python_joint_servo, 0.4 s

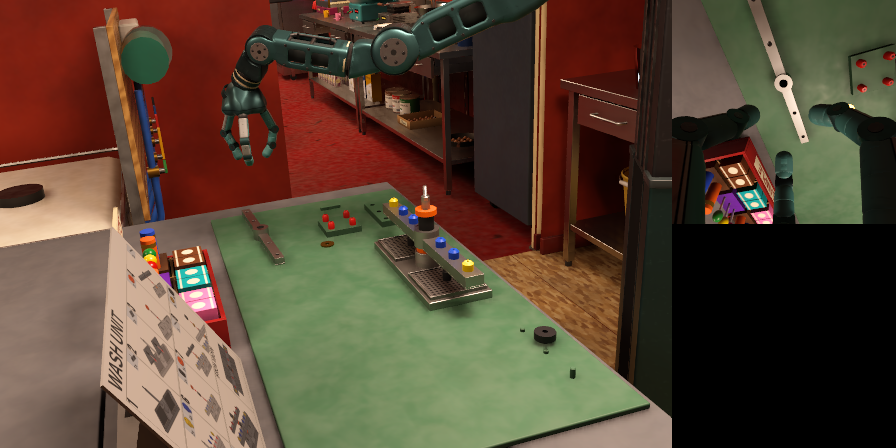R joints -3 61 42 -14 -65 -158, 724 9 1087, 0 0 -100, -95 30 0, 53, tips 0 -34 153, 30 17 153, -30 17 152. Torso joints 797. Base. Camera 184 1394 1487, 24 -90 -37, -97 -22 -9
arm.servo_j([-0.051, 1.056, 0.736, -0.245, -1.139, -2.760])
arm.gripper.move(0.053)
arm.move_thumb(0.000, -0.034, 0.153)
arm.move_index(0.030, 0.017, 0.153)
arm.move_middle(-0.030, 0.017, 0.152)
torso.move(0.797)
base.move(0.000, 0.000, 0.000)

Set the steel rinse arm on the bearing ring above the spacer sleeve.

arm.servo_j([-0.051, 1.060, 0.742, -0.243, -1.148, -2.763])
arm.move_thumb(0.000, -0.035, 0.153)
arm.move_index(0.031, 0.018, 0.153)
torso.move(0.759)
